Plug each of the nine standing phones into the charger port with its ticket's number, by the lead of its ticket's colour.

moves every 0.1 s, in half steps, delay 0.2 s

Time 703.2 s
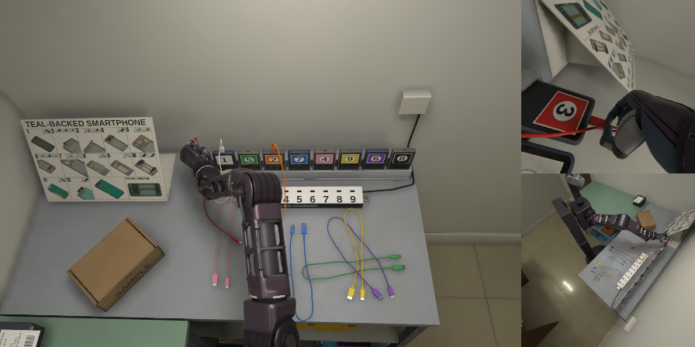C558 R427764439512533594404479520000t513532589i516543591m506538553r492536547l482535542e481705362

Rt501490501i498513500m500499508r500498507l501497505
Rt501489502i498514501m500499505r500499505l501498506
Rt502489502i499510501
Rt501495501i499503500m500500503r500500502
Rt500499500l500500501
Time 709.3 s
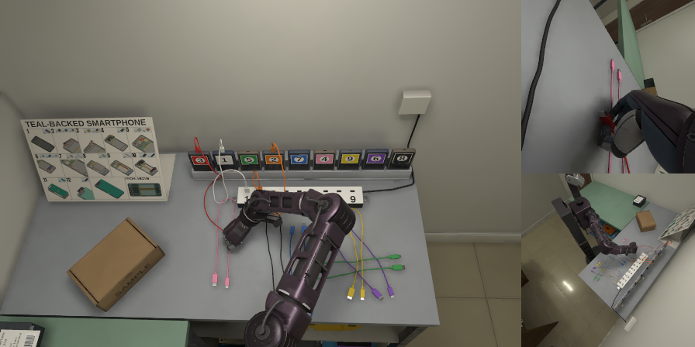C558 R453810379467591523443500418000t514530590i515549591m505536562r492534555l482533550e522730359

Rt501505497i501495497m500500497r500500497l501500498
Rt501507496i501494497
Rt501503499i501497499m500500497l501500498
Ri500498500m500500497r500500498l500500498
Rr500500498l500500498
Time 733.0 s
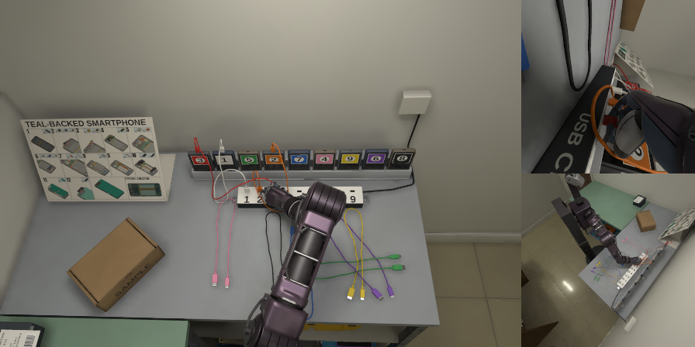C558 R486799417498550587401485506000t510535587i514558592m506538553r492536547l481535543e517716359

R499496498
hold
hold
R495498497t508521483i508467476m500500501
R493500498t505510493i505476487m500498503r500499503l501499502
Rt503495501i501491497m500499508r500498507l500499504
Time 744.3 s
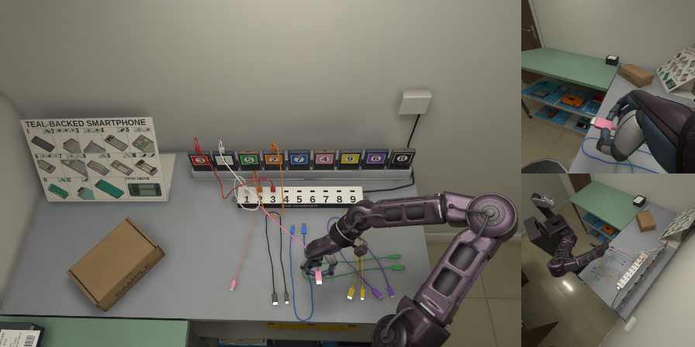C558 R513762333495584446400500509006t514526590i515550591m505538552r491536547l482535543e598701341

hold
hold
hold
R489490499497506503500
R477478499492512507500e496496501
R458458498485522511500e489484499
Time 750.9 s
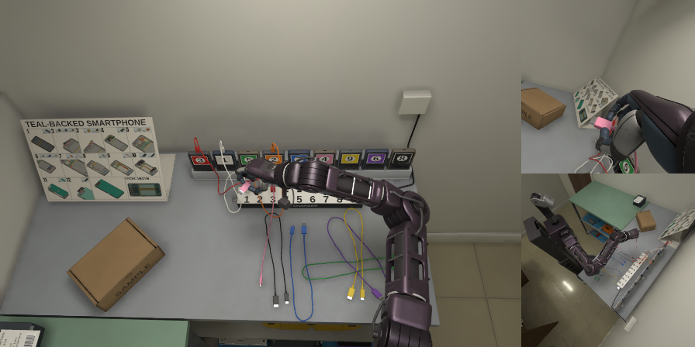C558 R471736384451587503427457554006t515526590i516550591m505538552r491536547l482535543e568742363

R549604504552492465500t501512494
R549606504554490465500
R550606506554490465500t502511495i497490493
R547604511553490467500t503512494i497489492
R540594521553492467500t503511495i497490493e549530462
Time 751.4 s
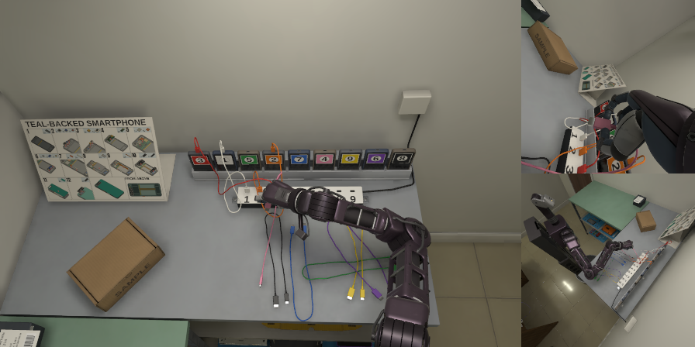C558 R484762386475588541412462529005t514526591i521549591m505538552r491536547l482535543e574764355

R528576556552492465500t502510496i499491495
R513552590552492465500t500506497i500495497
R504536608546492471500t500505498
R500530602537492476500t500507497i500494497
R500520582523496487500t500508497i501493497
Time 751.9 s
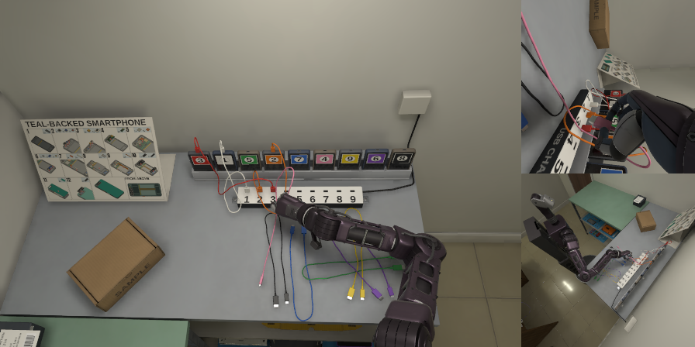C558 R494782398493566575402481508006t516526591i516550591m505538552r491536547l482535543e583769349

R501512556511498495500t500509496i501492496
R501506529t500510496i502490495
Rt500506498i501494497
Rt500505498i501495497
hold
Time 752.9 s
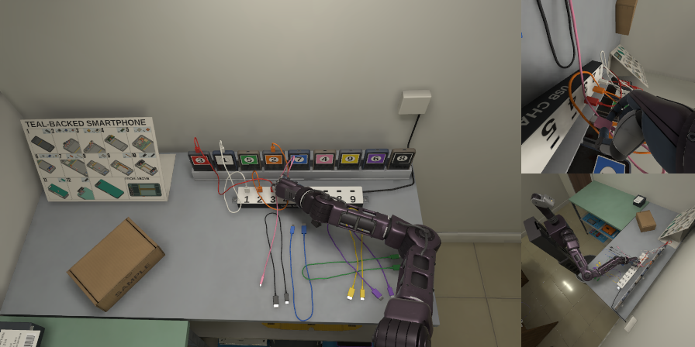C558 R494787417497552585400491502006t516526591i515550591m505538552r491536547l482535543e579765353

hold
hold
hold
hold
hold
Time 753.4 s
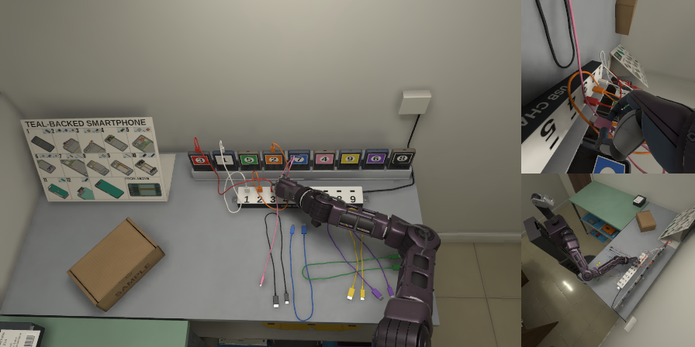C558 R494787417497552585400491502006t516526591i515550591m505538552r491536547l482535543e579765353

hold
hold
hold
hold
Rt499505498
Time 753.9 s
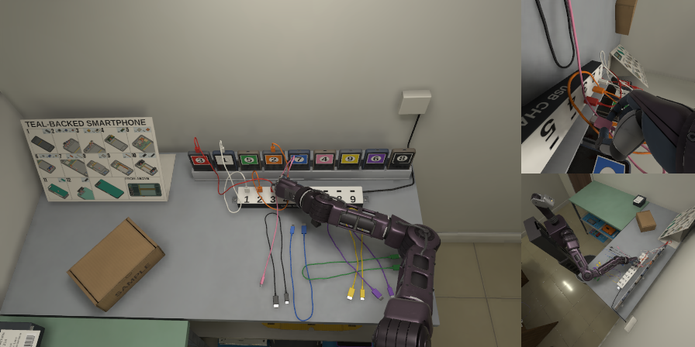C558 R494787417497552585400491502006t516526591i515550591m505538552r491536547l482535543e579765353

hold
hold
hold
hold
hold
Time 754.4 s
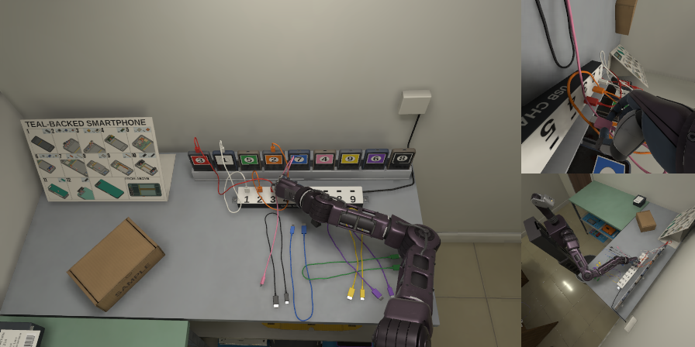C558 R494787417497552585400491502006t515526591i515550591m505538552r491536547l482535543e579765353

hold
hold
hold
hold
hold
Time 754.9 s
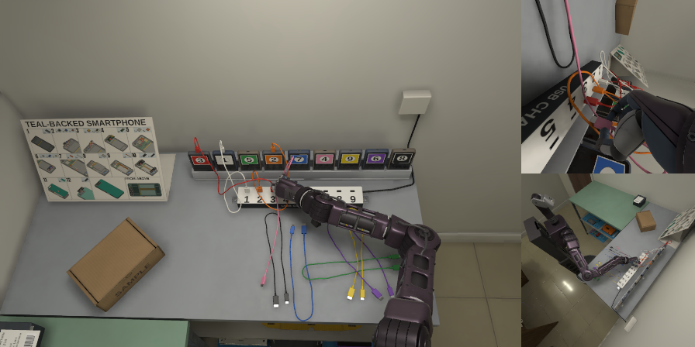C558 R494787417497552585400491502006t515526591i515550591m505538552r491536547l482535543e579765353

hold
hold
hold
hold
hold
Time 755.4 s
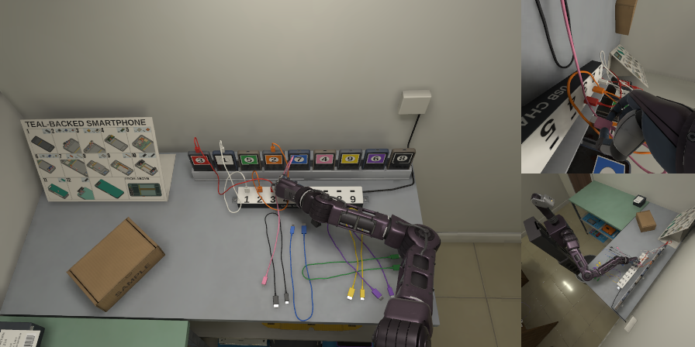C558 R494787417497552585400491502006t515526591i515550591m505538552r491536547l482535543e579765353

R498500499501500496500
R496502499501498491500
R493502498503498489500
R491504499502498487500
R491506499502498487500
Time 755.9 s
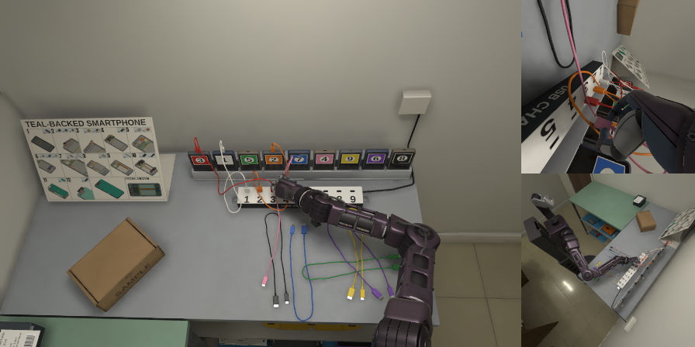C558 R494787417498552585400493502006t515526591i515550591m505538552r491536547l482535543e579764353

R494508500503498489500
R498518499502498493500
R501526498
R508526498
R512520498t500506498i501494498
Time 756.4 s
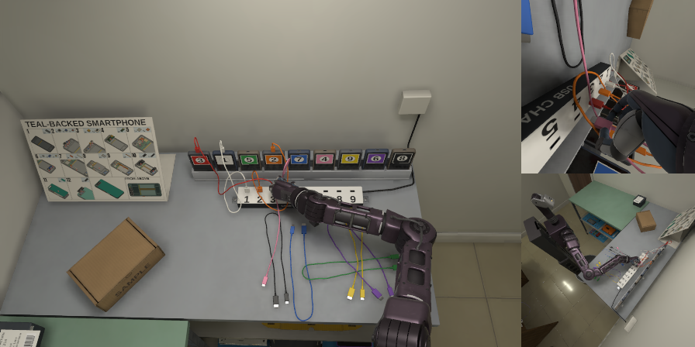C558 R492790417501550586400503500006t515526591i515550591m505538552r491536547l482535543e577761355

R510510499
hold
hold
hold
R499498496499500509500
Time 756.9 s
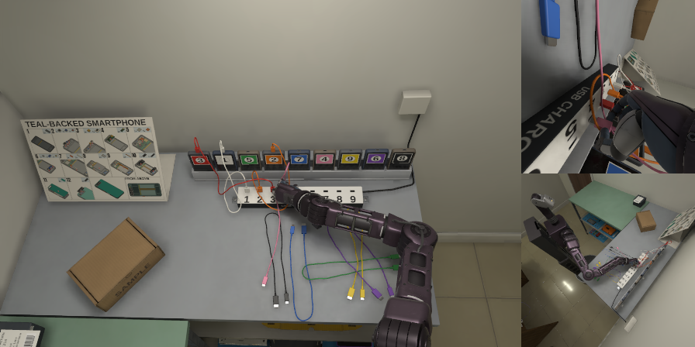C558 R494794417501550586400503500006t515526591i515550592m505538552r491536547l482535543e578764354

R501500496496498516500
R501502498496498514500
R499504498
R499504498
R499506498
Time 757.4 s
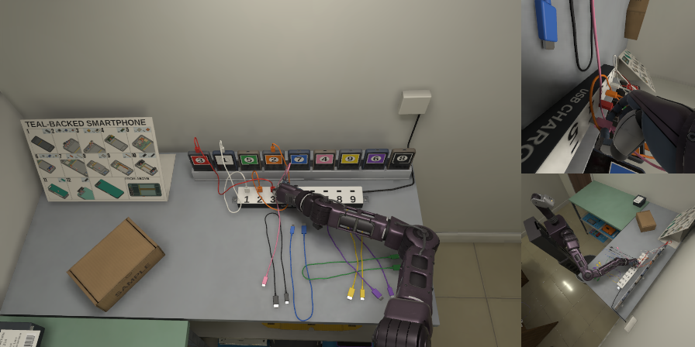C558 R494794417497552585400495499006t515526591i515550592m505538552r491536547l482535543e579766352

hold
Rt501507497i501493497
Rt501509496i502492496
Rt501510496i502490495
Rt501511495i502489494
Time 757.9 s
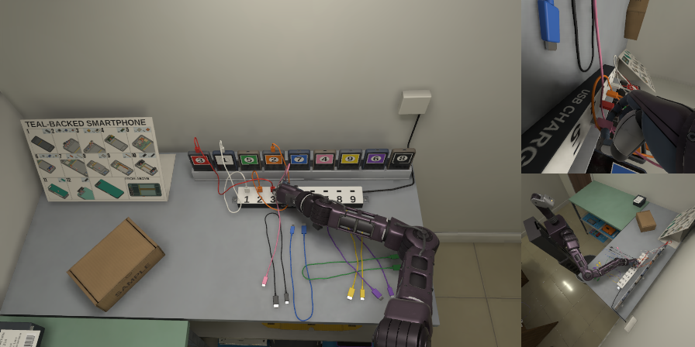C558 R494795417496552585400495499006t514526591i515550592m505538552r491536547l482535543e579766352

Rt502512494i502488493
R499502498501500502500t503521488i504481487m500500501r500500501l500500501
R501500498502500506500t505529478i507474476
R504504499500500508500t506531475i507472473
R504506499501500510500
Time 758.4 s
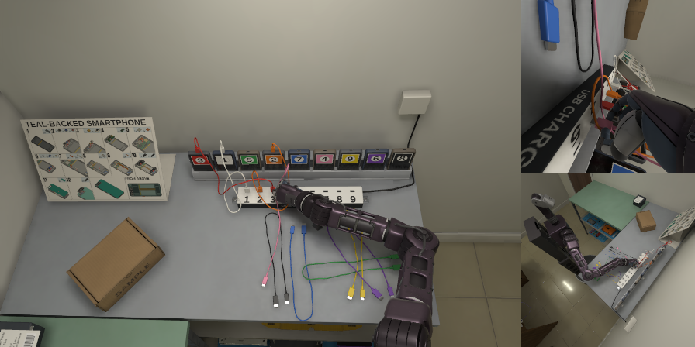C558 R494795417496552585400494499005t514526590i516550592m505538553r491536547l482535543e579767352

R504508499500500508500t506531475r500500499l500500499
R502510499500500508500i508470472
R502512499
R502514499
hold
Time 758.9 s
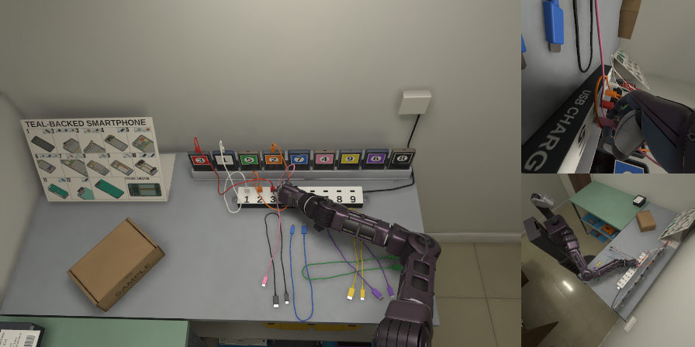C558 R495796416492551586401487498003t512530590i515554593m505538553r491536547l481535543e580771349

hold
hold
Rt508526478i509466470
hold
hold
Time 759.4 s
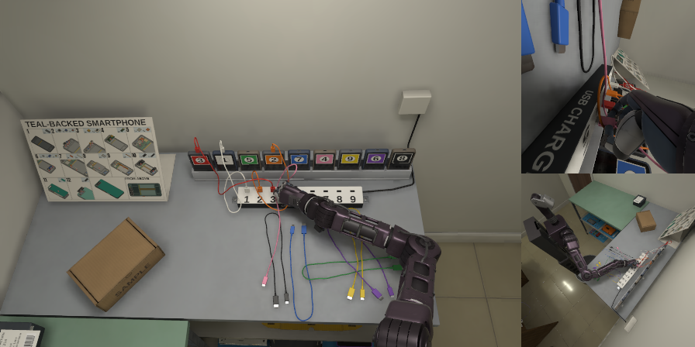C558 R495796416492551586401486498002t511532589i514556593m505538553r491536547l481535542e580772348

R501506502
R503508503500502500500
R503510503500508500500
R501514502500512500500
R500514500499512498500
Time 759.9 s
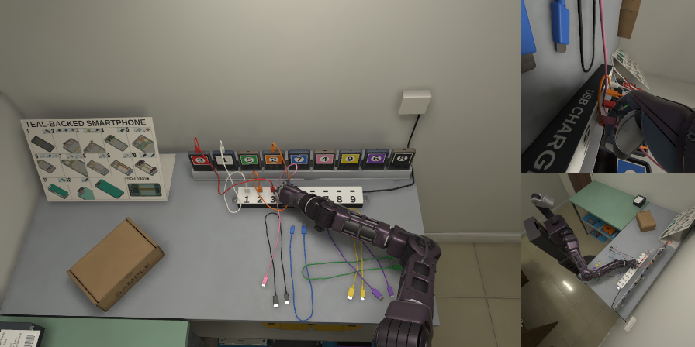C558 R496797417492551586401486499001t511533588i514556593m505538553r491536547l481535542e580772348

R500516500
R502516499498492499500
R502516499498478499500
R502516501
R500516500499494498500t509523481
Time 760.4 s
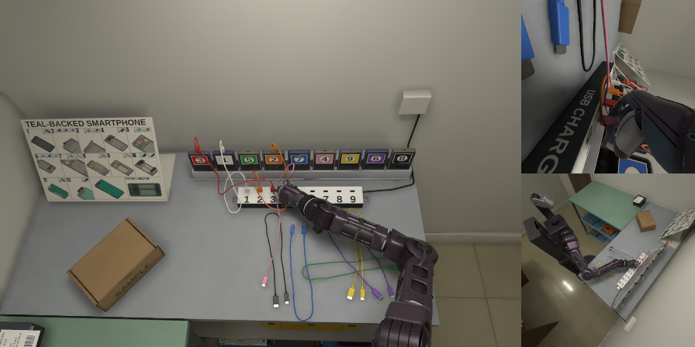C558 R496797417493551586401485501000t510535588i514557592m505538553r491536547l481535542e579775347

R499516498499502498500
hold
hold
R502518501499506496500
R504520501499514496500
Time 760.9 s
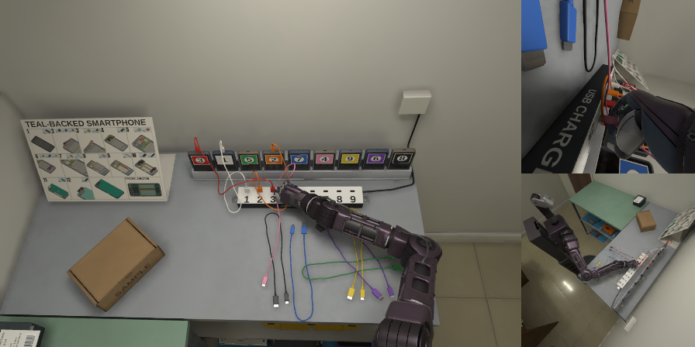C558 R496797417490550586401485497000t509535587i514558592m505538553r491536547l481535542e581772348

R504520501499514498500
R502518499
R504516499499490498500
R504514501499476496500
hold
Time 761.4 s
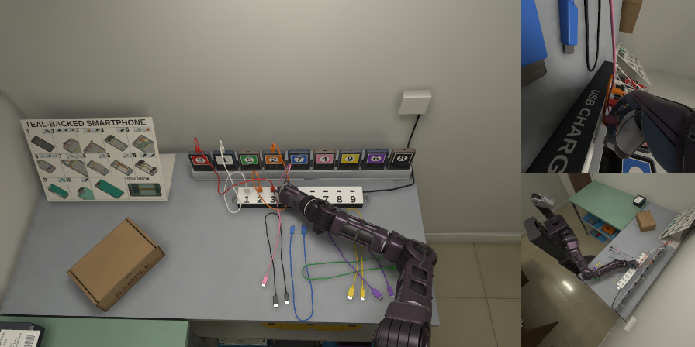C558 R496799417495550586401485503000t509535587i514558592m505538553r491536547l481535542e579776346

R502514499498496499500
hold
hold
hold
R498506499t509519486i508466475l500500501
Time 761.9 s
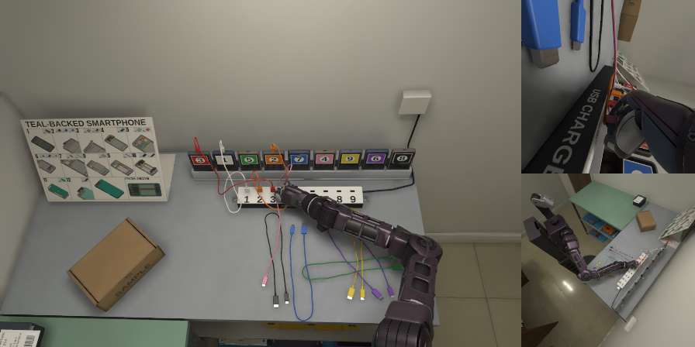C558 R496799417488551585401485495000t509536586i514559592m505538553r491536547l481535542e581772348

R493500498t507508496i505474487m500500503r500500502l501498502
R493498498t505494503i502490497m500498505r500497505l501497504
Rt504489504i500497499m500501506r500498504l501498506
Rt504490503m500500505r500499503
Rt503491502m500500505r500500502l500501503
Rt503494501m500500502r500500502l501500502
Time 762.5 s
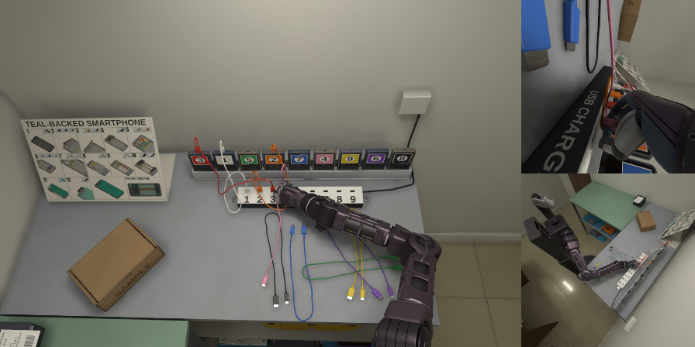C558 R495799417488551585401485495006t513528590i514555592m505537559r491534551l482532547e581771349

Ri500499499m500500502r500500502
Rm500500502r500500502l500500501
Rr500500502
Ri500498499
R499498498t502499501
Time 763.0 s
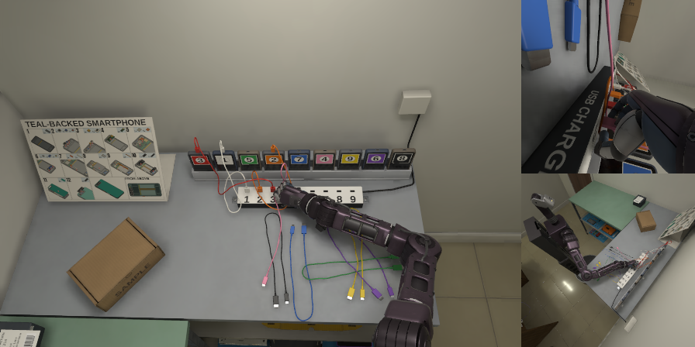C558 R495799417488551585401486495012t515522590i514557592m505536562r492534554l482532550e581771349

R497492497m499500502
R494488495t501500500i500497499
R494488495m500500501
R495490497t500501500m500500499
Rt499502500i500499500
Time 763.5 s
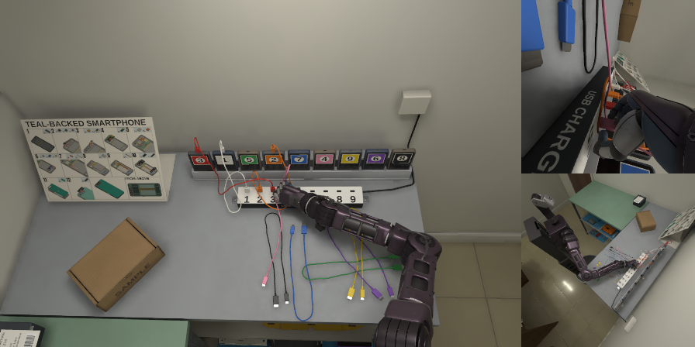C558 R495797417489551585401486495012t516521591i515555591m505536564r492534555l482533550e581770349

Ri500501501
hold
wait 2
Rt500505500i501495500
hold
Ri501495500
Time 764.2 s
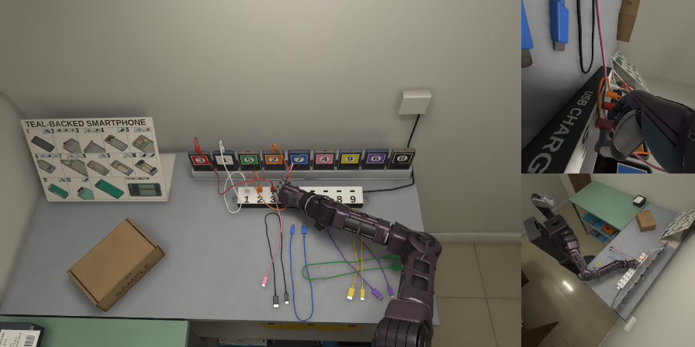C558 R495796417488551585401486495010t515523591i515555592m505536563r492534555l482533550e581770350

Rt500504497i500494497
Rt502517489i503482488m500500498r500500498l501500498
Rt504527479i506474477m501500497
Rt505530476i508472474r500500497
Rm500500497l501500498
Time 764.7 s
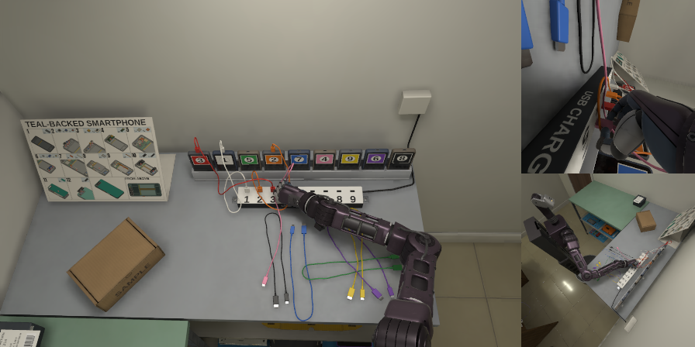C558 R494797417488551585401486495004t515527590i515551592m505536561r492534554l482533549e581770350

Rt505530475i507471473m500500497r500500498
Ri508470473r500500498l501500498
R498500499i508469472m500500497r500500498l500500498
R498502499
R498506499t506529474m500500497r500500498l500500498
R498510499
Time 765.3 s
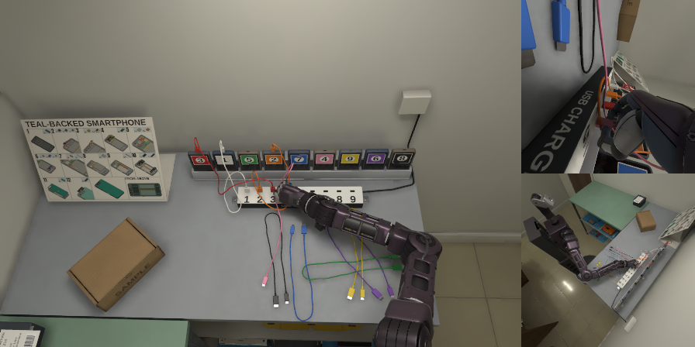C558 R495797417489551585401486495003t515529590i515553592m505536557r492534551l483533546e581770349

R498514499
R498516501m500501499r500501498l500501499
R498516501
hold
Rt507528476m500501499r500501499l500501499
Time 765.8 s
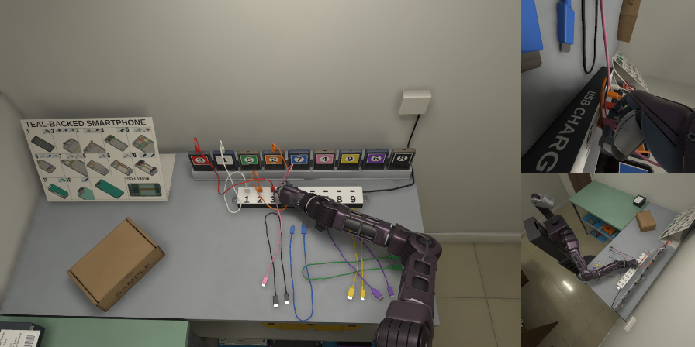C558 R495797417488551585401486495003t513530590i515554592m505536554r492534549l482533544e581771349

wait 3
R498502499
R497496497
R497494497
hold
hold
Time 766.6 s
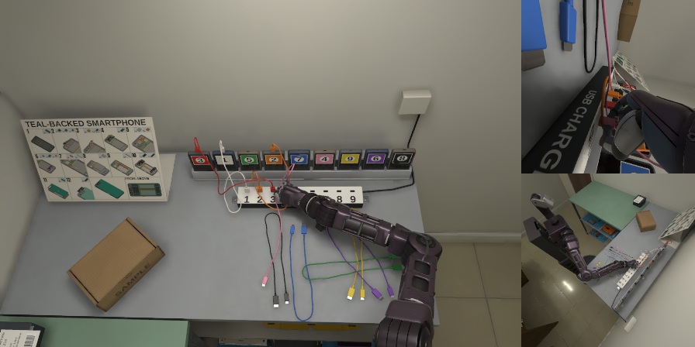C558 R495798417488551585401486495003t513531589i515555592m505538552r492535547l482534543e581770349

R495496497t506527478i508468473r499501500l500501500
R493498498t504521486i506472480m500499502r500500501l500500501
Rt502506497i502486493m500498506r500499505l501499505
Rt501494502i500499499m500500507l500499504
R496500499t501493502i500502499m500500508r500499506l500499505
Rt501494500i500503499
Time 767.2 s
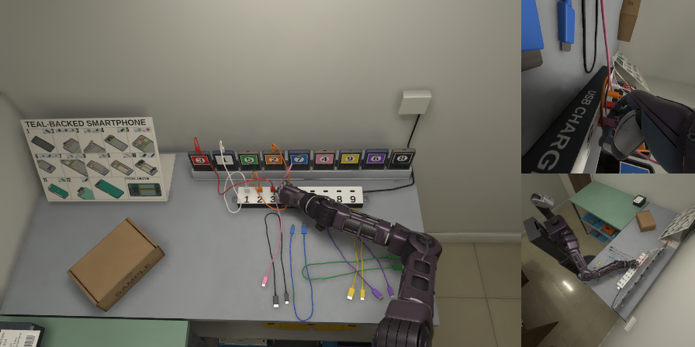C558 R495797417489551585401486495003t514530590i514553593m505537555r492535549l482534544e581770349

Rt501495500i500503500r500499503l501499502
Rt500499500i500501500
Rr500500501l500500501
hold
hold
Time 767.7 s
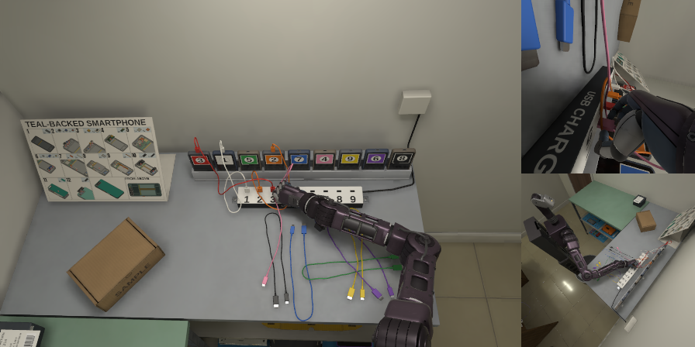C558 R495798417488551585401486495012t515522591i515556592m505537563r492534555l482533549e580770349

R499498498
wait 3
R502490487t500504499i500496499
R503480474t501515493i502486493m500500498r500500498l501500498
R496458461499502498500t501507497i501494497m500500499r500500499l501500499
R485436459t502515492i503485491m500500498r500500498l500500498
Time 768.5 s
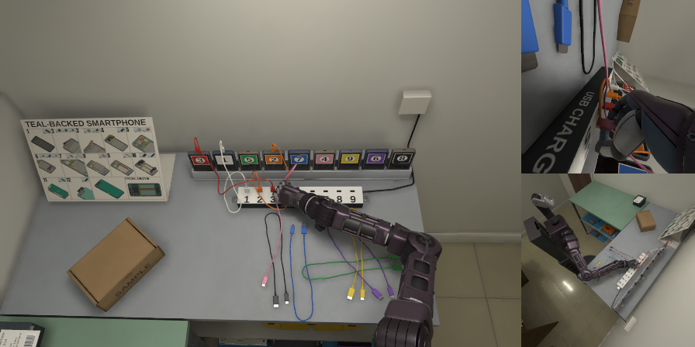C558 R495796416488551585401486495008t515525590i515554591m505537563r492534556l482533550e581770349

R467418466497504497500t500493503i499506504m500500501r500500501l500500501
R449416478494504494500t499492503
R431446486491506492500t499492504
R421480489491506490500
R430516498493506492500
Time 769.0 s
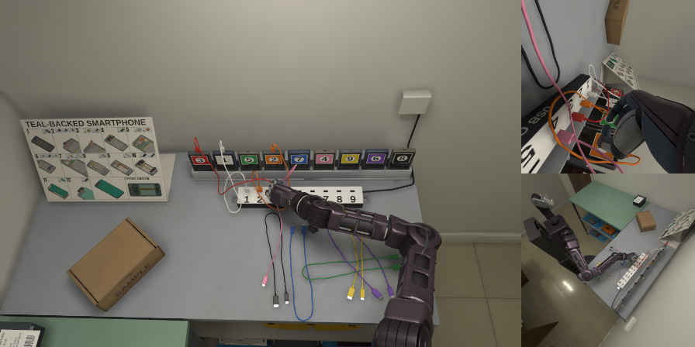C558 R488780408492554584401489498003t515528589i515551591m505537562r492534555l482533550e579764353

R445544513494506494500
R464556519
R480544523498500499500
R493524517
R499508509
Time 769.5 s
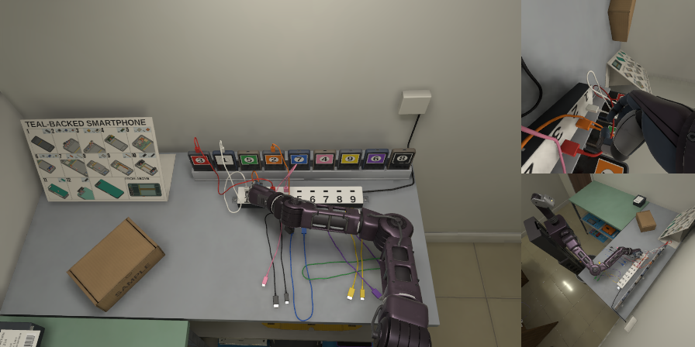C558 R475787411499559581400494503005t515527590i515553591m505537562r492534555l482533550e563761359

hold
hold
hold
R498504507
R495510518
R496514522
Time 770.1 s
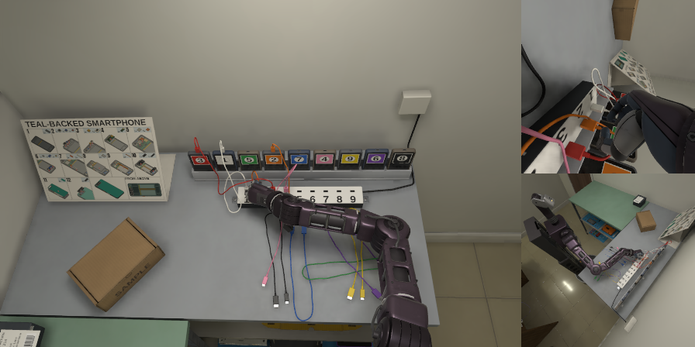C558 R474789413499559581400495503005t515527590i515553591m505537562r492534555l482533550e562763358

R500516519
R500512513
R500508506
hold
hold
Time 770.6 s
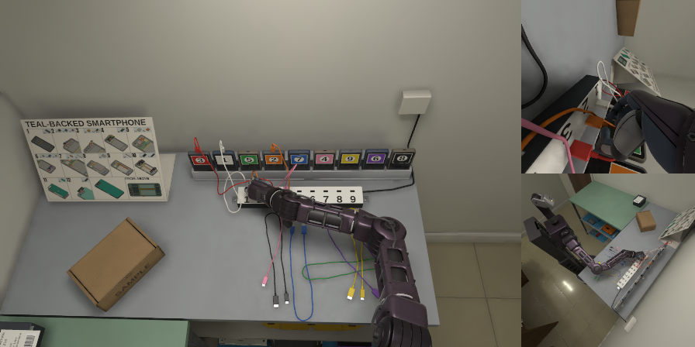C558 R473793417499559581400494503005t515527590i515553591m505537562r492534555l482533550e559764358

hold
Rt500506500i500495500
hold
Ri500495500
Rt500499499i500495500
Rt501502498i501497498
Rt501508495i502492495m500500498r500500498l500500498
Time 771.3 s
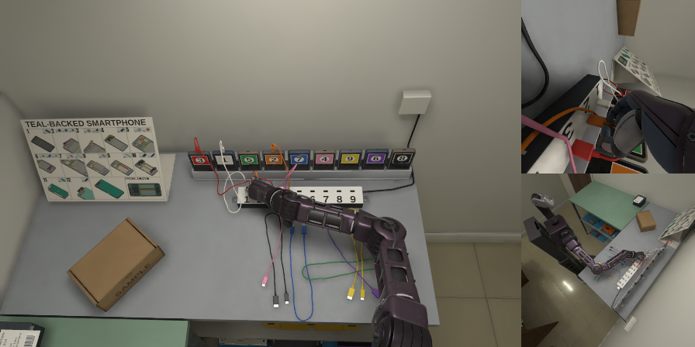C558 R474793418499559581400494503000t514530591i515549592m505537562r492534555l482533550e559764358

Rt502515492i503488492m500500497
Rt502515492r500500497
Rm500500497l501500498
Rr500500498
Rm500500497r500500498l501500498
